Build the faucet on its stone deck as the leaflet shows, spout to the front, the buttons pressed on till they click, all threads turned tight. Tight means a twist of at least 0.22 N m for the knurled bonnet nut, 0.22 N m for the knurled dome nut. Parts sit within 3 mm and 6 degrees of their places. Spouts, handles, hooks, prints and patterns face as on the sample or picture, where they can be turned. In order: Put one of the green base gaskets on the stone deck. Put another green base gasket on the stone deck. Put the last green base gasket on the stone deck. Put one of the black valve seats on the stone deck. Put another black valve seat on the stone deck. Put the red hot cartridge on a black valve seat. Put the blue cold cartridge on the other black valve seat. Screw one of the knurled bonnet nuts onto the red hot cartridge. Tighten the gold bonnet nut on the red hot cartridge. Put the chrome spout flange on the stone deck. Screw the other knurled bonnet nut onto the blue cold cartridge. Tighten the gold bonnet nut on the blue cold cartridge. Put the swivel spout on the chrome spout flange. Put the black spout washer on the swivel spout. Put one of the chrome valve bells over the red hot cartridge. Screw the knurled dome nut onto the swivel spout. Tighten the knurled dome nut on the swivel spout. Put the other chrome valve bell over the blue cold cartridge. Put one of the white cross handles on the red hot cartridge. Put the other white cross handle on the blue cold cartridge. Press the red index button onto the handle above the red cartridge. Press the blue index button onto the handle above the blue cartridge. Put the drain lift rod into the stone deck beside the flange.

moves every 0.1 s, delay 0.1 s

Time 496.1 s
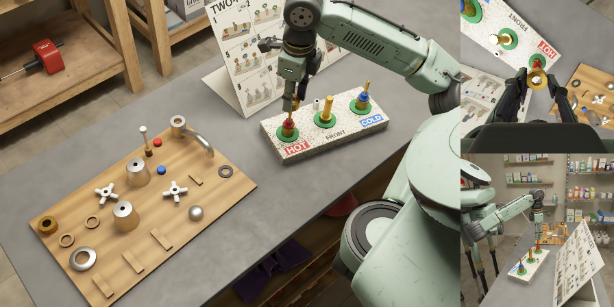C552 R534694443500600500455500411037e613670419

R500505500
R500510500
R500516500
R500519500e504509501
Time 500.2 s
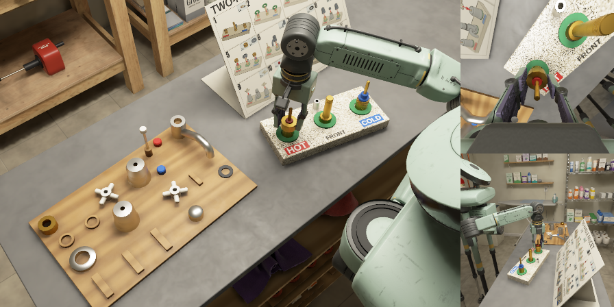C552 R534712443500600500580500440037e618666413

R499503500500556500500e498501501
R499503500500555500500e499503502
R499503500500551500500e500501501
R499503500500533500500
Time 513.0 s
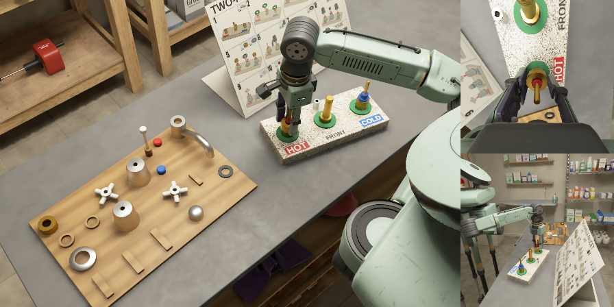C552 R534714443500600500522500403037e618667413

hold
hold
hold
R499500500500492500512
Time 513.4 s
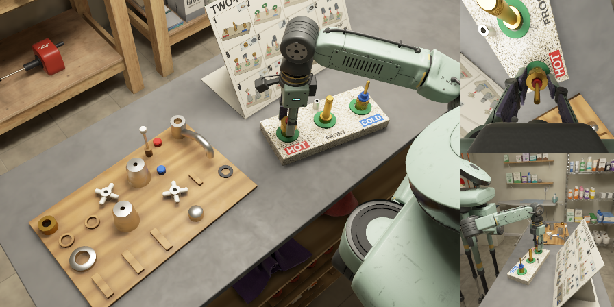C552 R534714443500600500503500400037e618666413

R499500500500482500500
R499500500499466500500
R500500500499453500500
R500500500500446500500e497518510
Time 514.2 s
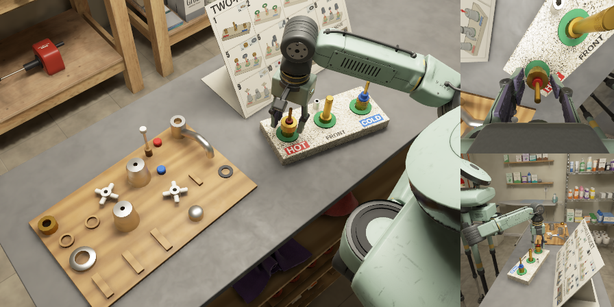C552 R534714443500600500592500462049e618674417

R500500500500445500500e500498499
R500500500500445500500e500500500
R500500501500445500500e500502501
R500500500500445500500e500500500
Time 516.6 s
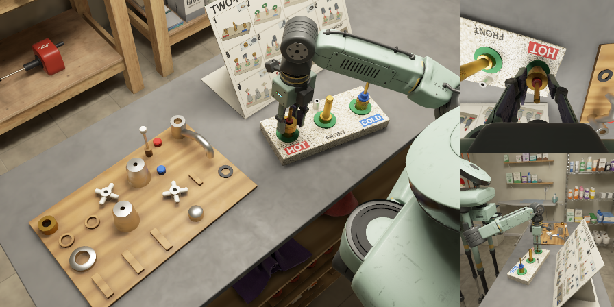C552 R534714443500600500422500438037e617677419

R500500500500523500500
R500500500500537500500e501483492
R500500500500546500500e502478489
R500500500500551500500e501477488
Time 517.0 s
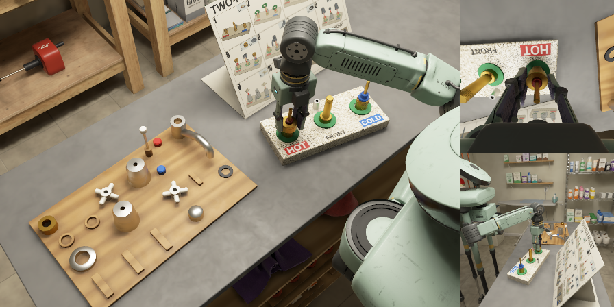C552 R534714443500600500402500483037e618670415

R500500500500552500500e500487493
R500500500500553500500e500493496
R500500500500553500500e501502501
R500500500500552500500
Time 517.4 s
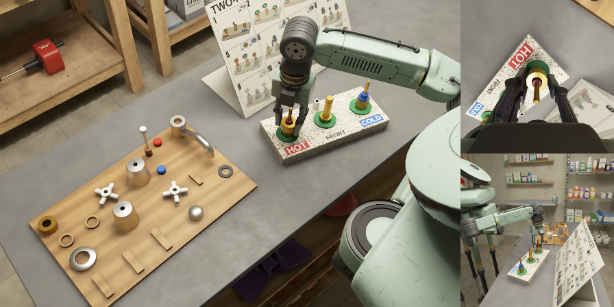C552 R534714443500600500412500547037e618666413

R500500499500551500500e500501500
R500500499500552500500e500501500
R500500499500552500500e500503501
R499500499500553500500e500498499
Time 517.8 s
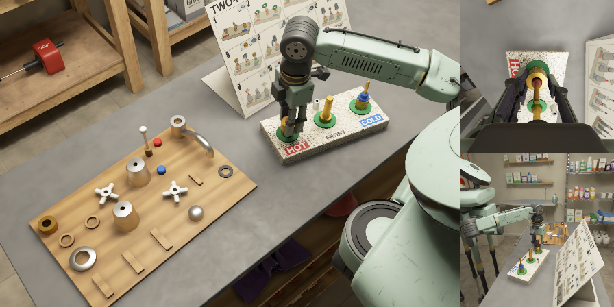C552 R534714443500600500469500595037e618667413

R499500499500553500500e500500500
R499500499500552500500e500503502
R499500499500553500500e500501501
R499500499500552500500e500500500
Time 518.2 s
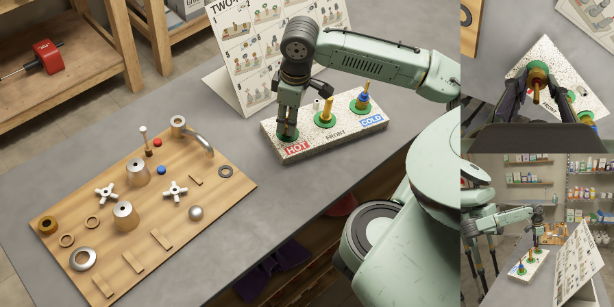C552 R534714443500600500552500585037e618667413

R499500499500552500500e499497499
R499500499500551500500e499499500
R499500499500553500500e499497499
R499500500500553499500e499502502
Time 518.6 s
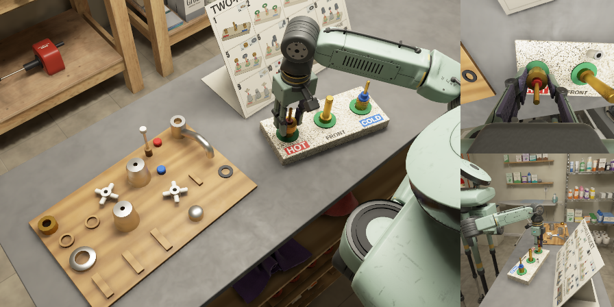C552 R534714443500600500594500534037e618666413

R499500500500552499500
R499500500500553499500e499500501
R499500500500552499500e499501502
R499500500500552499500e499503503
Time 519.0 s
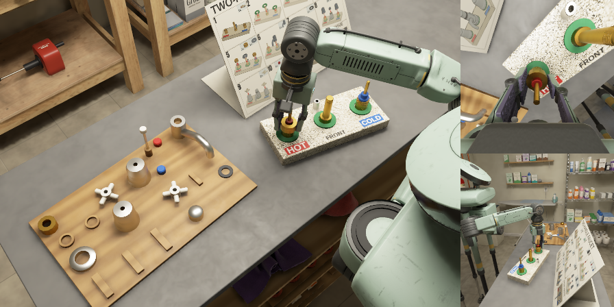C552 R534714443500600500592500460037e618666413

R499500500500549499500e498500502
R499500501500532500500
hold
hold
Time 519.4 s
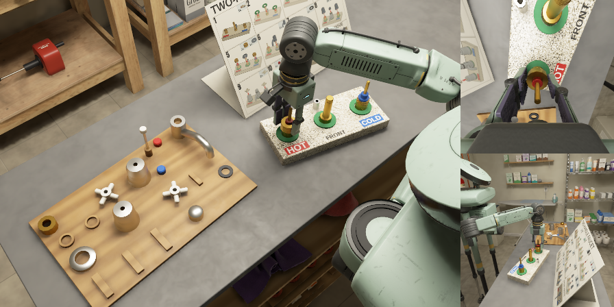C552 R534714443500600500558500418038e618667414

hold
R500499500500503500513
R500498500
hold
hold
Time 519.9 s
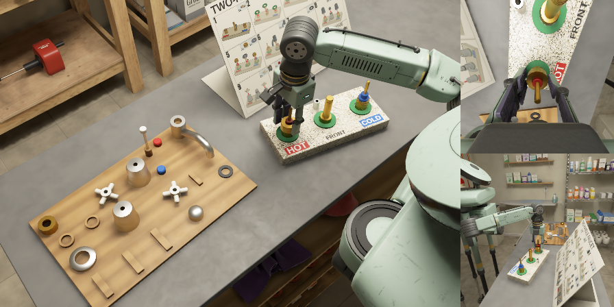C552 R534714443500600500556500417043e618666413

hold
R499490500
R496480497500498500500e495497502
R483475488501493500500e485504514
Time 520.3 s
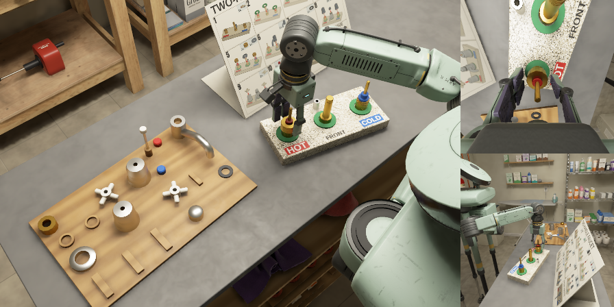C552 R534712443500600500555500417051e618665413

R470477478500489500500e475503520
R461482472500485499500e468493518
R456485469500483500522e463488516
R455490468500483500500e461489515
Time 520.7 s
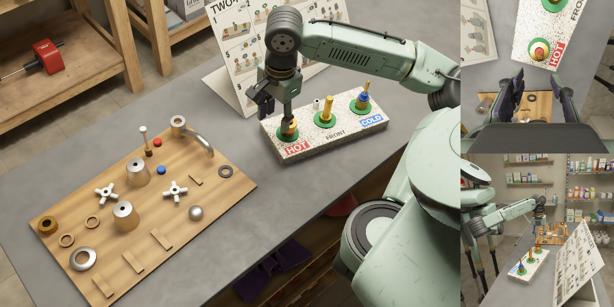C552 R523703435500600500567500426050e608665419

R454492467500482500500e458489514
R454494467499482500500e456491513
R454495467499482501500e454492511
R454497467500482501500e452496510
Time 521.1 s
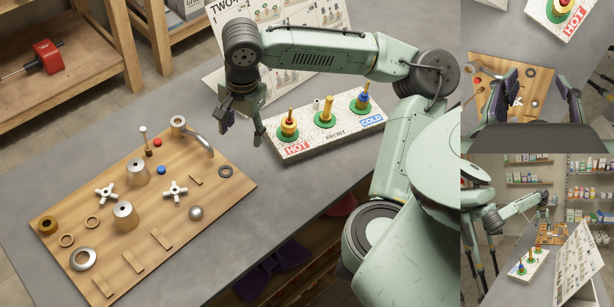C552 R503699422501600500584500446073e590660425

R455498467500482500500e445507514
R455499468500483500500e444509511
R454500468500483501500
R454501467500483501500
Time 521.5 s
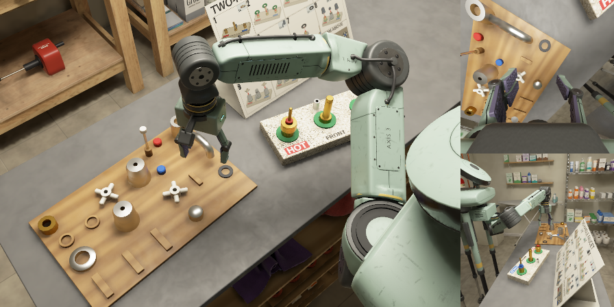C552 R481698406501600500596499473072e561661430

R455502467500482501500
R454504467500482501500e448500490
R455505468499483501500e450501487
R455506468500483501500e450503484
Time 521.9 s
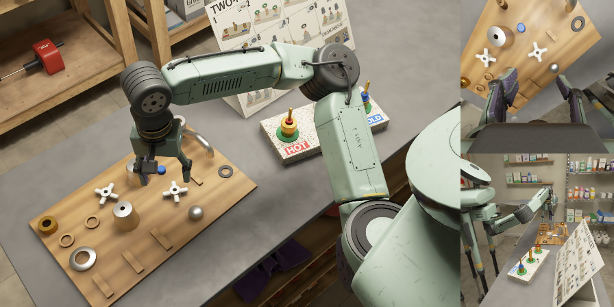C552 R464699393501600500600499495072e544661428

R454508468500482501500e450506482
R454511468500482501500e452507479
R456513469500483501500
R457517470500482501500
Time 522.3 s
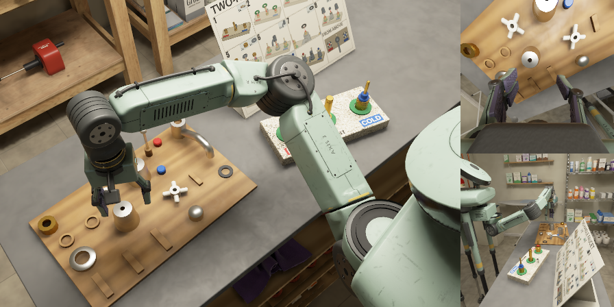C552 R445702380501600500598499521072e523662420

R458522471500482501500
R463528475500483501500e465517478
R469533479500484501500e473517482
R481530488500489501500e484515491
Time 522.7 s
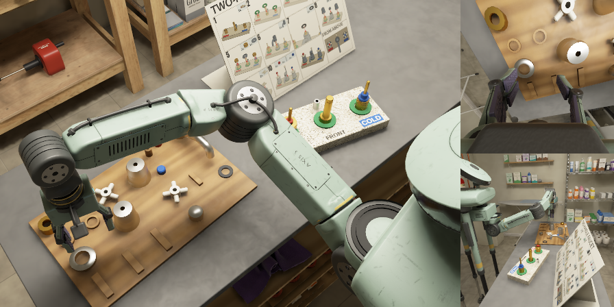C552 R428711367501600500589499546072e505669409

R491524496500494501500e493513499
R497513500500497501500e499508503
Re501502502
R500501501
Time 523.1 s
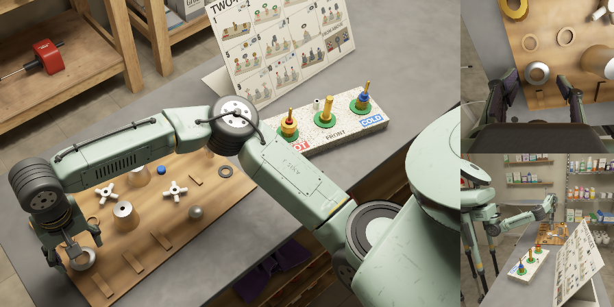C552 R422721363500600500583499556073e500674406

hold
hold
R500500500
R500503500
R501508500
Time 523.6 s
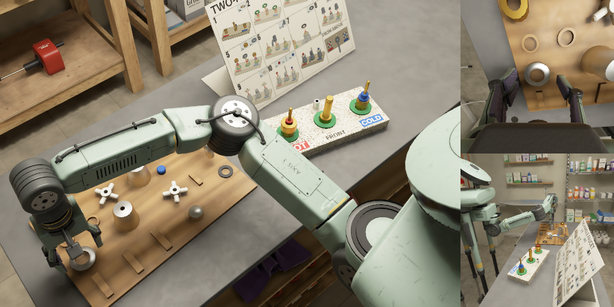C552 R422721363500600500583500556073e500674407

R501512500
R500514500
R500511500500500500472
R500506500
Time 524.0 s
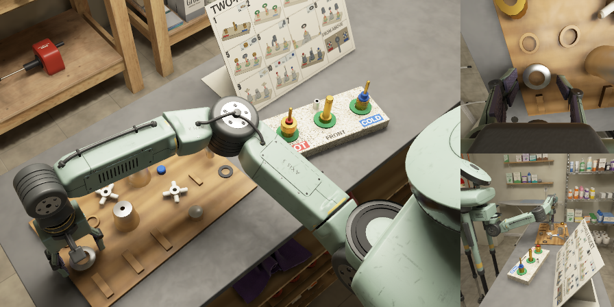C552 R422725363500600500583500556072e500677408

hold
R500500500
hold
hold
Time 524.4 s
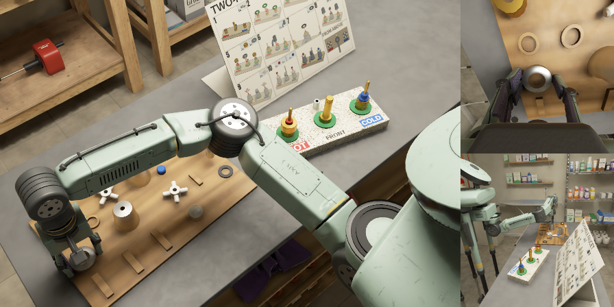C552 R422727363500600500583500556053e500678408

hold
R500490500
R502479501500500500492
R508467505e509482501
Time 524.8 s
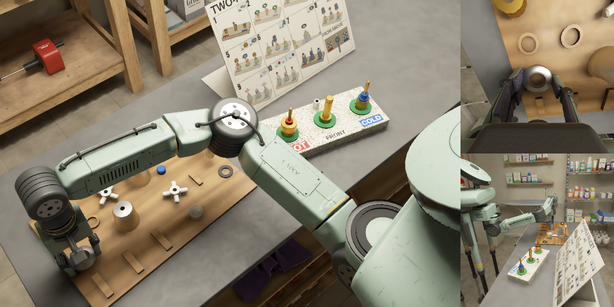C552 R422726363500600500583499556050e500677408

R516461511500499500500e516480507
R526461518e524480514
R534468523500499500500e530484520
R539474527e536488524
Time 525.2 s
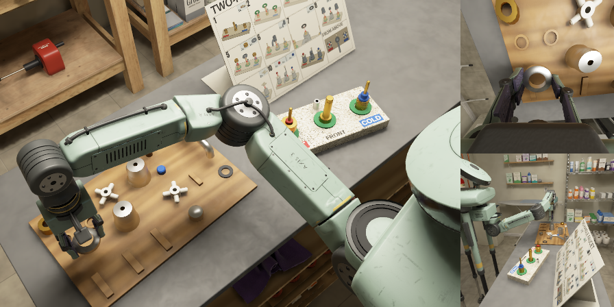C552 R429711368500600500582500557050e506669411

R541478528500499499500e538491524
R541483528e539495523
R543486528500498499500e541496522
R544488529e543499521
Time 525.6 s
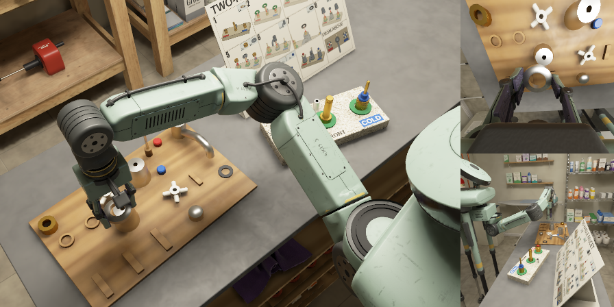C552 R446701379499600500582501558050e522665421

R544489530e543501519
R543491530499499499500e543503516
R543492529e543505514
R544493529500499499500e544507513
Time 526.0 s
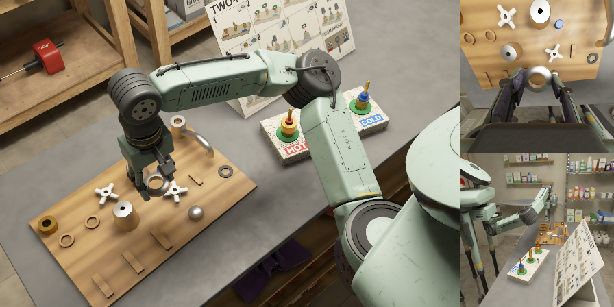C552 R464696392499600500580501559050e541665429

R545493531500499499500e550499508
R545495531500498499500e554494502
R545496530e553498500
R544496529500499499500e552496495
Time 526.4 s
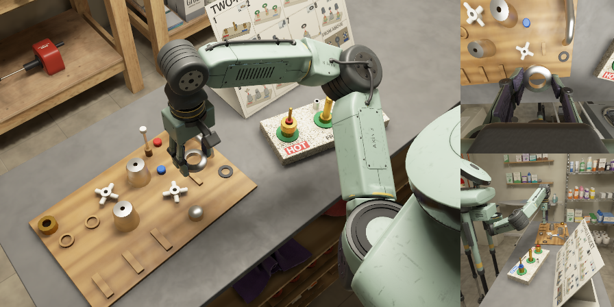C552 R483694404499600500579501561050e563666433

R545496531500499499500e552499493
R545497530e550499490
R543498529500499499500e548499487
R544499530500499499500e548497483
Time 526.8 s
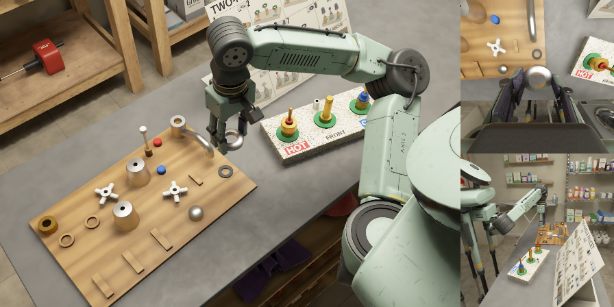C552 R502692417499600500578500562050e585666430

R544499530500499500500e545499481
R544500530500499500500e541503482
R544501530500498499500e538500479
R544502530e534499478
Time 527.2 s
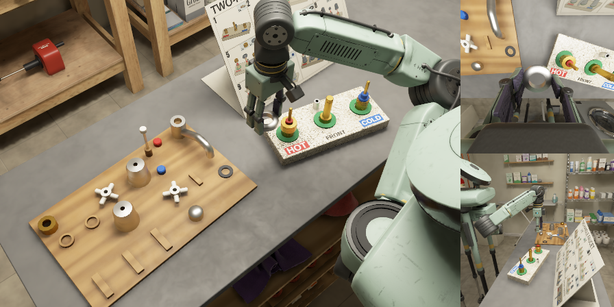C552 R521692429499600500577501563050e604666422

R544502529e533497475
R544503530501499500500e529503479
R543504529e525501479
R541507528500499500500e522499479
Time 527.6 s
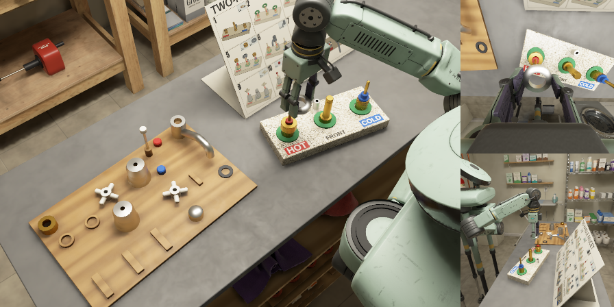C552 R540693442500600500576500565050e618666413

R538508526500499499500e517503485
R529510520e513509492
R518510512e508508496
R508507506
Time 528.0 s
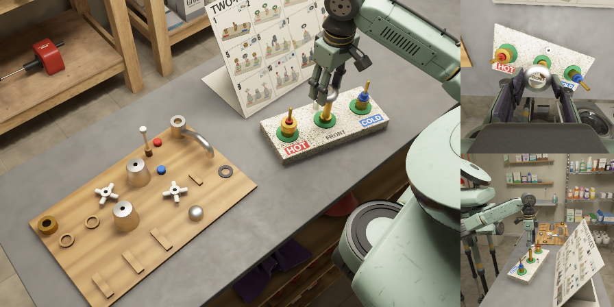C552 R556696453500600500575501566050e626668407

hold
R500500500
hold
hold
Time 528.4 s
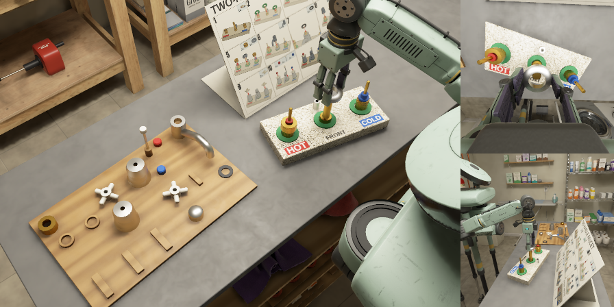C552 R558698454500600500575500566050e627669406

R499502499
R499505499
R500509499e503502498
R500512499e504498495
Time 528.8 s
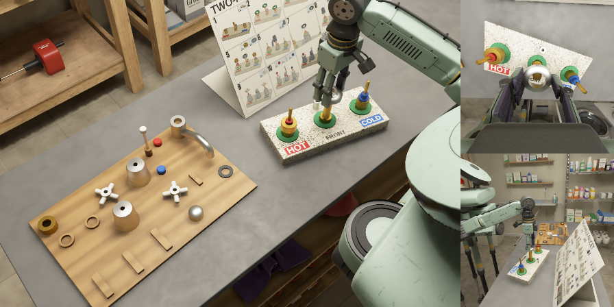C552 R558700454500600500575500566050e627670406

R500518500e504496493
R500523500e505500494
R500527500e506509498
R500527500e506512500
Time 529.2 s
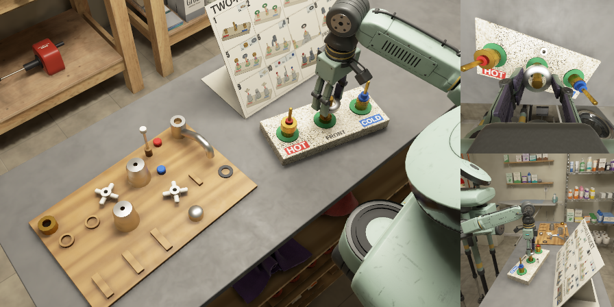C552 R558708454501600500575500566050e629670404

R500523500
R500517500
R500513500
R500511500
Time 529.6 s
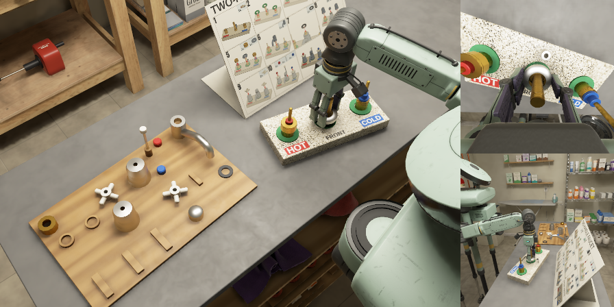C552 R558718454500600500575500566050e631674404

R500506499
R500502500
hold
hold
R500501500500500500516
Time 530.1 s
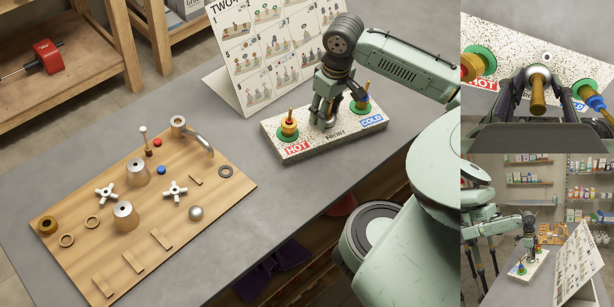C552 R558720454500600500575500566050e631676405

hold
hold
hold
hold
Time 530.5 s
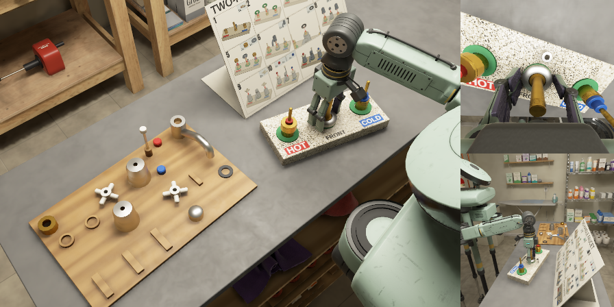C552 R558720454500600500575500566065e631676405

hold
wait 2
R500489500
R500477500e497488498
R500462500e494480497
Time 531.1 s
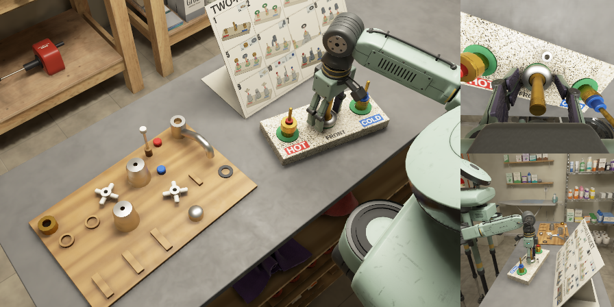C552 R558719454500600500575500566066e631675404

R498454499e490477498
R489452495500499500500e486479503
R479459491500497500500e482487512
R466469485500497500500e477494521
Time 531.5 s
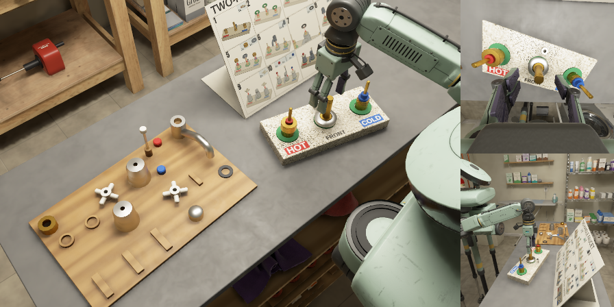C552 R556700453500600500575500566066e627667404

R456480480499497500491e473496524
R450488477500496500500e469498526
R449494477500496500500e466501527
R448498477500496500500e464498524
